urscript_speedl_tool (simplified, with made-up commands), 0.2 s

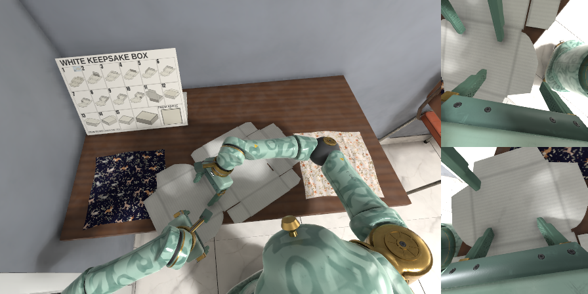R -75 745 251, -48 82 -31, -53 0 85, 89. L -94 717 114, 11 95 31, 52 21 -83, 110. Base. Camera 764, -2 87 50, 100 2 0

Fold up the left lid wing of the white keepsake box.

right: speedl(in_tool([-0.004, 0.003, 0.004, 0.00, 0.00, 0.00]), a=5)
right: rq_move(48)
left: speedl(in_tool([0.000, 0.000, 0.000, 0.00, 0.00, 0.00]), a=5)
left: rq_move(0)
set_base([0.000, 0.000, 0.00])
